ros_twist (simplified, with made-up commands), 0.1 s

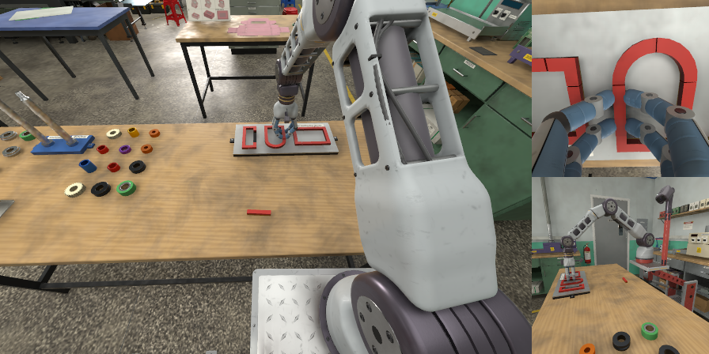R 921 108 35, 0 -1 -100, -1 100 -1, 8, tips 18 -13 146, 18 11 146, -18 12 146, -18 -12 147. Base. Head 0 53. Camera 280 189 566, 60 0 -80, -1 -100 0

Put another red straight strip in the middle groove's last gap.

twist: {linear: {x: -0.001, y: 0.001, z: -0.012}, angular: {x: 0.00, y: 0.00, z: 0.00}}
gripper: {position: 0.000}
thumb: {thumb_x: 0.000, thumb_y: 0.000, thumb_z: 0.000}
index: {index_x: 0.000, index_y: 0.000, index_z: 0.000}
middle: {middle_x: 0.000, middle_y: 0.000, middle_z: 0.000}
ring: {ring_x: 0.000, ring_y: 0.000, ring_z: 0.000}
cmd_vel: {linear: {x: 0.000, y: 0.000}, angular: {z: 0.00}}
head: {pan: 0.00, tilt: 0.00}
